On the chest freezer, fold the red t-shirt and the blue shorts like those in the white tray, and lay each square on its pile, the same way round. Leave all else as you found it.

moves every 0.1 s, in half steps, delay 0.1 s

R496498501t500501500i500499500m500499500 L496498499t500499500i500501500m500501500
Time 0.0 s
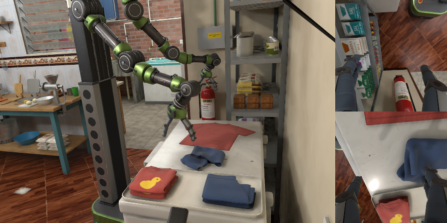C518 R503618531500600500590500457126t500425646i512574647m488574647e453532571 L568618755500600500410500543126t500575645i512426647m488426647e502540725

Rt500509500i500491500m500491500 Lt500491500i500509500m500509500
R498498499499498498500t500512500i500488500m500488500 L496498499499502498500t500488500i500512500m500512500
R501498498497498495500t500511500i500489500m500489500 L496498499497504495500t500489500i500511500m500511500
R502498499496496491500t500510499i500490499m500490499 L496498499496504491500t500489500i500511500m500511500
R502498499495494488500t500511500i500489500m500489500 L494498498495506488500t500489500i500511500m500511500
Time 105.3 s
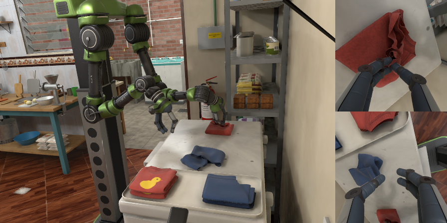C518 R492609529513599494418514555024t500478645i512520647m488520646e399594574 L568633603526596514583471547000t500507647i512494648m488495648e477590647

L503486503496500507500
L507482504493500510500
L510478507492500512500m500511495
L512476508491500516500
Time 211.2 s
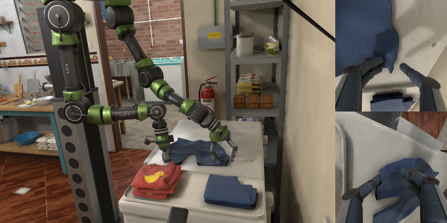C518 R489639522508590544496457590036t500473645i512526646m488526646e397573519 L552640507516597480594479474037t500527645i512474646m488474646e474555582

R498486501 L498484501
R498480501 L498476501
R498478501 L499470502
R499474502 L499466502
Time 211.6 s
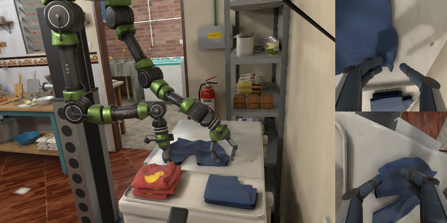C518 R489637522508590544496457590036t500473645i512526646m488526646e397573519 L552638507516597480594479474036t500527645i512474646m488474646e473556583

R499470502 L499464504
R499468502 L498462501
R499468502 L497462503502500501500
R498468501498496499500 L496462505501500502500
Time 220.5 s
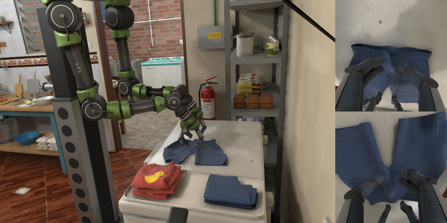C518 R518634538503599512403499526029t500476645i512523647m488522647e415573521 L525634567498600491598500479029t500523645i512477646m488477646e437574624

Re500528500 Le500528500
R498496501e502534501 Le500534500
Re502538501 L498496501e502538499
Re504544501 Le502544499
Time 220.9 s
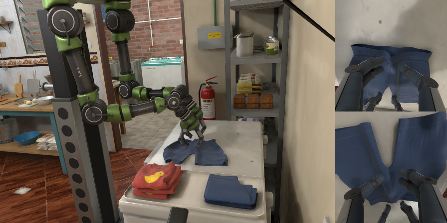C518 R518634538503599512403499526029t500476645i512523647m488522647e414577521 L525634567498600491598500479029t500523645i512477646m488477646e437578624

Re504548501 Le503548497
R500498500e506552502 L500498500e505552497
Re508554502 Le507554496
Re508554500 Le508556494
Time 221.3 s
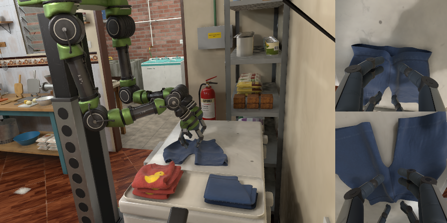C518 R518634538503599513403499526029t500476645i512523647m488522647e415585521 L525634567498600491598500479029t500523645i512477646m488477646e437585624

Re510554501 Le508556494
Re510554501 Le510556494
Re512554501 Le510556493
Re514554502 Le513556491
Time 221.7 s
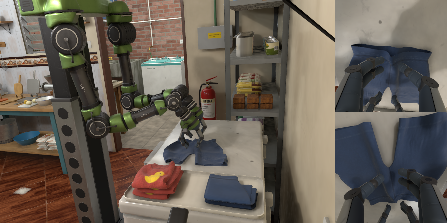C518 R518634538503599512403499526029t500476645i512523647m488522647e416593521 L525634567498600491598500479029t500523645i512477646m488477646e439594623

Re516554502 Le513556491
Re516554502 Le515556490
Re518554503 Le515556490
Re518554503 Le518556488
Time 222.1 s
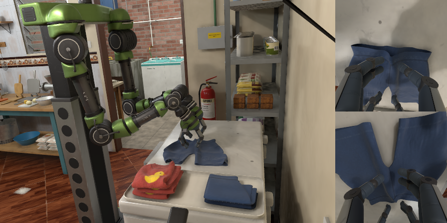C518 R518634538503599512403499526029t500476645i512523647m488522647e418602521 L525634567498600491598500479029t500523645i512477646m488477646e440603622

Re518548503 L498500499e518552488
Re518542503 Le515544490
R498500499e516534502 Le513536491
Re512528501 Le512530493
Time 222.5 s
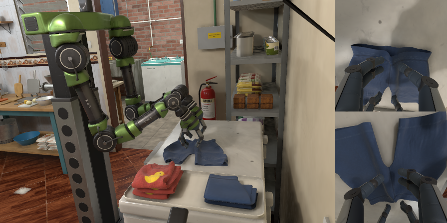C518 R518634538503599513403499526029t500476645i512523647m488522647e421610522 L525634567498600491598500479029t500523645i512477646m488477646e443612620

Re510524501 Le510524493
hold
hold
hold
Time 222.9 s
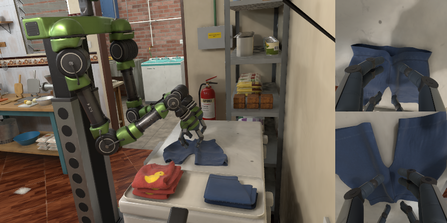C518 R518634538503599512403499526029t500476645i512523647m488522647e422614522 L525634567498600491598500479029t500523645i512477646m488477646e445616619

hold
R498504501 L498506501
R500510500 L498510501
R500516500 L498516499
R500522500 L500520500
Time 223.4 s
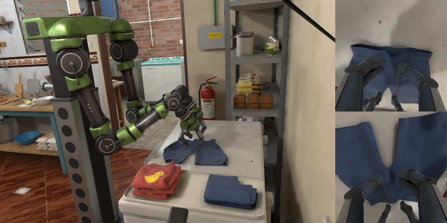C518 R518635538503599512403499526029t500476645i512523647m488522647e422615522 L525635567498600491598500479029t500523645i512477646m488477646e444616619

R500526500 L500524500
R502526499 L500526500
R502526499 L500526500
R501526498 L500526500
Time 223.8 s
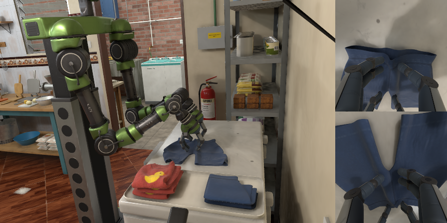C518 R519639537502599512403499526029t500476645i512523647m488522647e421615522 L526639567498600491598500479029t500523645i512477646m488477646e443616620

R500524500498500499500 L500524500
R500518500 L500518500
hold
hold
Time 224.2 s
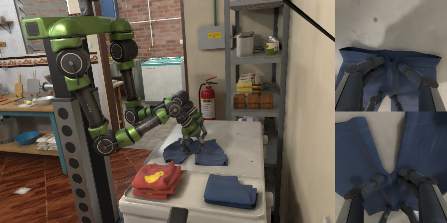C518 R519642537503599512403499526029t500476645i512523646m488522647e420615522 L526642567498600491598500479029t500523645i512477646m488477646e442616620

Li500500501
hold
R498504499 Lt500501500
hold
Rt500491500i500509501m500509500 Lt500511500i500490501m500491500
Rt500489500i500511501 Lt500513500i500488501
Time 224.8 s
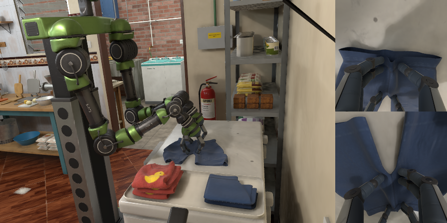C518 R519642537502599512403499526029t500476645i512523646m488522647e420615522 L526642567498600491598500479030t500524645i512477646m488477646e443616620

Rt500489500i500512501 Lt500513500i500486501
Rt500492500i500511501 Lt500509500i500487501
Ri500510501m500501500 Li500488502
Rt500497500 Li500495501
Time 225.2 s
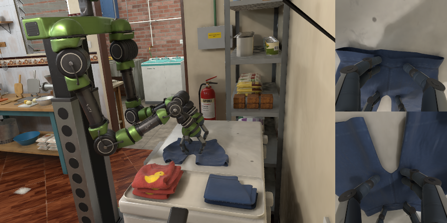C518 R519642537503599512403499526046t500466645i512529646m488531647e420615522 L526642567498600491598500479050t500537645i512470646m488469646e443616620

Ri500510501 Lt500494500i500503501m500504500
Rt500498500i500505501m500499500 Lt500488499i500508500m500508499
Rt500503499i500499500m500496499 Lt500482497i500512499m500512498
Rt500507499i500495500m500494499 Lt500487497
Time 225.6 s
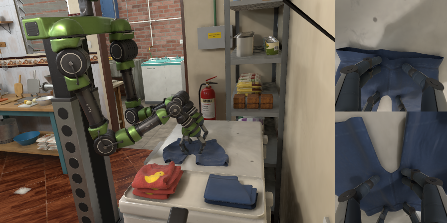C518 R519642537503599512403499526047t500466645i512530646m488531647e420615522 L526642567498600491598500479041t500530645i512473646m488473646e443616620

Rt500508499i500494500m500493499 Lt500493499m500506499
Lt500499501m500503501
Rt500503500i500496500 Lt500502502i500501501m500501501
hold
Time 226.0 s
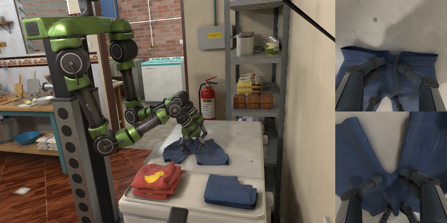C518 R519642537502599512403499526034t500474644i512525645m488524646e420615522 L526642567498600491598500479024t500522644i512481644m488480645e442616620

Rt500500501i500498501 Lm500500501
Rt500499501i500499501 Lt500501501
Lt500501501i500499502
hold
R500502500 Li500500501
R500498500t500499500 L498500499i500500501
R500492500 L498492499
R498482501 L498484499
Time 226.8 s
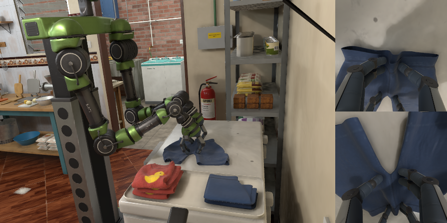C518 R519642537502599512403499526034t500473645i512524646m488523646e420615522 L526642567498600491598500479026t500524645i512482646m488480646e443616620

R498472501m500501500 L498472501
R498462501m500501501 L498464501
R498462499t500496501i500507501m500508501 L498460501
R498464499t500496500i500507500 L498464499
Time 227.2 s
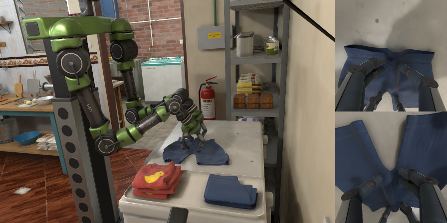C518 R519638537503599512403499526035t500472645i512524646m488524646e421615522 L526638567498600491598500479026t500524645i512481646m488480646e443616620

R494470500m500506500 L496470499t500506500i500490500m500491500
R489472501 L491476502t500509500i500487500m500488500
R478476504 L484478504501498498500i500488500
R465478507501500502500 L476480506t500505500
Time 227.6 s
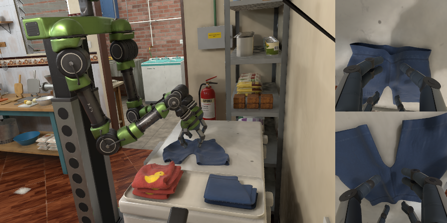C518 R518633537503599512403500526045t500468645i512530646m488531647e423614522 L525633567498600491598500479040t500530645i512473646m488472646e445616618

R452480509 L465482507
R441482511 L458482509
R428484511 L449484513
R418486512499500502500 L442486515
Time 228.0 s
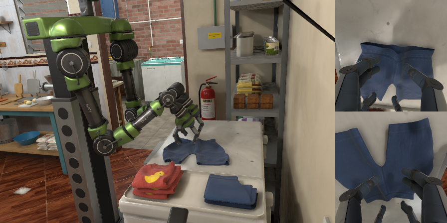C518 R511630539502599512403499526045t500468645i512531646m488531647e419615522 L520630568499600491598499480047t500533645i512468646m488468646e442616620

R409486514 L436488515
R400488516501500504500 L429490517501500498500
R400492518 L429492517
R402494516 L431494518
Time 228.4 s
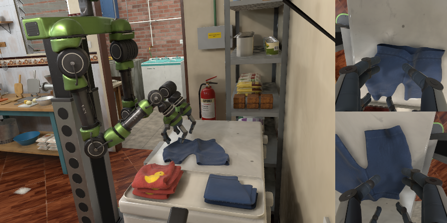C518 R497628541501599512403498526045t500468645i512531646m488531647e409616520 L510629571500600491598499480047t500533645i512468646m488468646e436617625

R420496513 L442496513
R440498508 L457498511
R463500506 L474500505
R481500503
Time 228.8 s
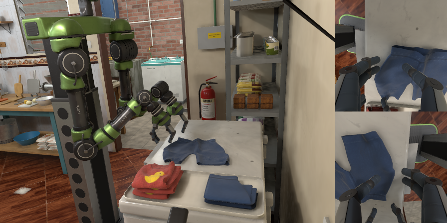C518 R484627543500599512404497526045t500468645i512531646m488531647e398616517 L501628573500600492598498480047t500533645i512468646m488468646e429616631

hold
hold
hold
Rt500504500i500495500m500495500 Lt500495500i500505500m500505500
R499500502
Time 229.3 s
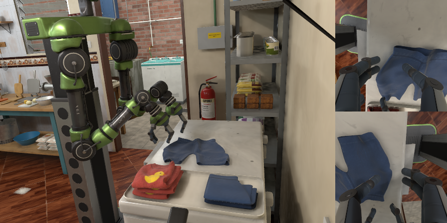C518 R482627544500599513404497526045t500468645i512531646m488531647e396616517 L500628573500600492598498480047t500533645i512468646m488468646e428616632

Rt500504500m500495500 L500500500t500495500
R501502502t500504500i500496500m500495500 L502502501t500495500i500505500m500504500
R501506502499500498500i500498500m500498500 L502506499t500496500i500505500m500504500
R501510502499500496500t500511497i500492498m500492498 L502508499498502499500t500493498i500505499m500505499
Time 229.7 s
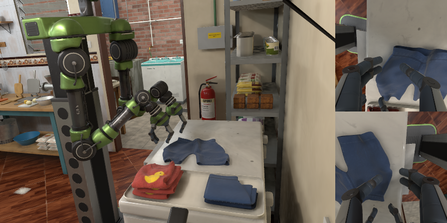C518 R483628544500599513404497526035t500473645i512525646m488525647e396616517 L501628573500600492598498480035t500527645i512474646m488474646e428616632

R499514502t500502500i500498500m500498500 L502512499t500498500i500502500m500502500
R498516499499500496500t500509497i500493498m500492498 L502514501t500494498i500504499m500504499
R498518499t500496502i500502501m500502501 L500518500500500500500t500489497i500509498m500508498
R498522499 L500520500t500502501i500499501m500500501
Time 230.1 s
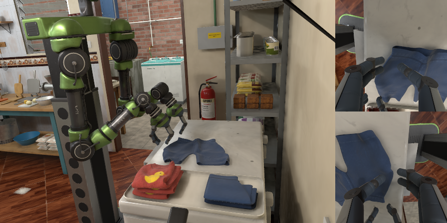C518 R483630544502599512403499526022t500480643i512520645m488520645e395616516 L501630573500600491598498479026t500521644i512478646m488478646e428616632

R500528500501502498500 L498526501i500497501
R498534499 L498532501
R498536501 L498536501
R498536501m500501500 L498538501
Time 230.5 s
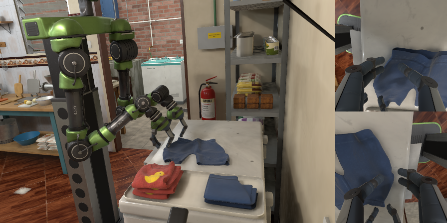C518 R483635544503599512404499527030t500475646i512523646m488523646e392616515 L501635573500600491598499479029t500524645i512478646m488478647e426615634

R498532501 L498534499
R498528499 L500530500
R498524499 L498524499
R498520499 L500518500
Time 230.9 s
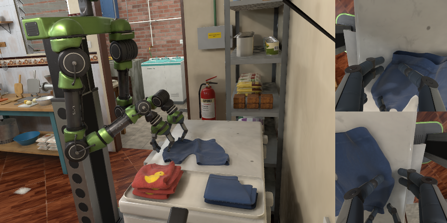C518 R483640544503599512404500527031t500475646i512523646m488523647e389616514 L501640573500600491598498479030t500524646i512477646m488477647e424615635

R498514499 L498514501
R498508499
R499504502
hold
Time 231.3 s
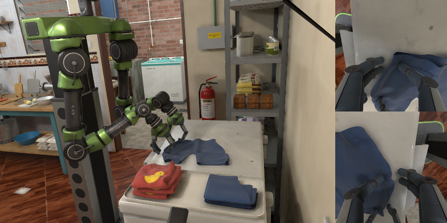C518 R483642544503599512404500527030t500475646i512523646m488523647e388615513 L501642573500600491598498479030t500524645i512477646m488477647e424615636

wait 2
R502504501t500504500i500496500m500496500 L500506500t500496500i500503501m500505500
R502504499t500505500m500495500 L502506499t500495500i500504500
R504504499t500505500i500496500 L504506499m500506500
R505504497t500505500i500496500m500495500 L507506498t500495500i500505500m500506500
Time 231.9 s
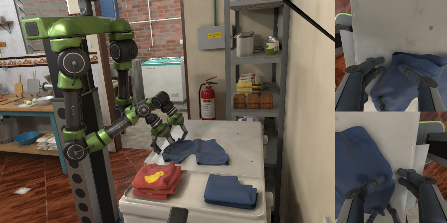C518 R483642544504599512404500527026t500478645i512521646m488521647e388615513 L501642573500600491598498479026t500522645i512478647m488480647e424615636

R507504498t500505500i500496500m500495500 L509506498t500495500i500505500m500506500
R507504498t500505500i500496500m500495500 Lm500506499
R507504498t500504500i500496500m500495500 L506506500t500496500i500504500m500506499
Rt500504500i500496500m500495500 L506506500t500496501i500504501m500506500
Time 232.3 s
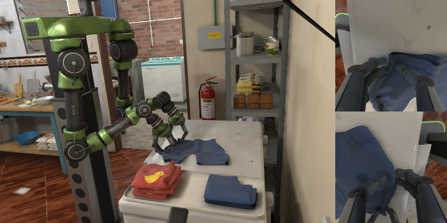C518 R485642544504599512404500527015t500484645i512517646m488516647e389616514 L503642572500600491598498479015t500516645i512482646m488487647e424615635

R504504499t500504500i500496500m500495500 L506504500i500504500
R504504499t500504500i500496500m500495500 L506506500t500496500i500504500m500505500
R507504498t500504501i500496501m500495500 L504506499t500495500i500505500m500506500
R507504498t500504501i500496501m500494500 L504506499t500495500i500505500m500506499
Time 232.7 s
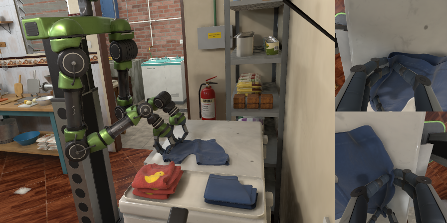C518 R486642543503599512404500527007t500488645i512513646m488511647e390616514 L504642572500600491598498479006t500512645i512486647m488491647e425615634

Rt500504500i500495500m500494499 Li500505500m500507499
Rt500506500i500494500m500494500 L502506501t500501500i500505500m500507499
Rt500506499i500493499m500493499 Li500505500m500507499
Rt500501499i500493499m500493499 Li500506500m500503499
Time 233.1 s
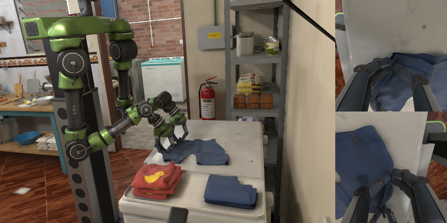C518 R486642543503599512404500527001t500491646i512511647m488507648e391616515 L505642572500600491598498479000t500509645i512490647m488494648e425615634

Ri500492499m500497499
R500508500t500505498i500496498m500495498 Li500506499
Rt500511496i500493497m500492496 Li500506499
Rt500516493i500490495m500488494 Lt500496498i500504498m500507497
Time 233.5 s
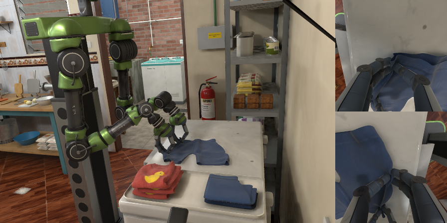C518 R486642543503599512404500527001t500489646i512508648m488506648e391616515 L504642572500600491598498479000t500511645i512494647m488495648e426615634

Rt500517493i500488495m500487494 Lt500491496i500507496m500511495
Lt500487494i500510495m500514494
Ri500489495 Lm500513494
hold
R500504500m500486494 L500502500
R500500500 L502500501
R502492499 L502494501
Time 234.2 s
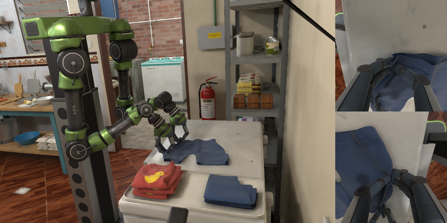C518 R487642543504599512404500527000t500491646i512508647m488506648e391616515 L505642572500600491598498479000t500509644i512496646m488496647e426615634

R507480498 L504486499
R511466497 L506476500501500502500
R518454497t500512495i500492497m500489495 L509466498
R522446494t500509496i500495498m500491496 L513460497t500489495
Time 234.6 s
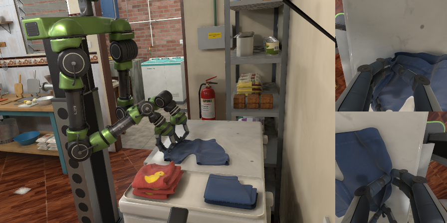C518 R488640543503599512404500527000t500492646i512508647m488507648e393616516 L505641572500600491598499479000t500509644i512496646m488497647e427616633

R531440494499498502500 L518458495501500504500
R538438492499498504500 L522460494
R544438490500498506500 L529462494502502507500
R549442489500500506500 L533464493502502507500
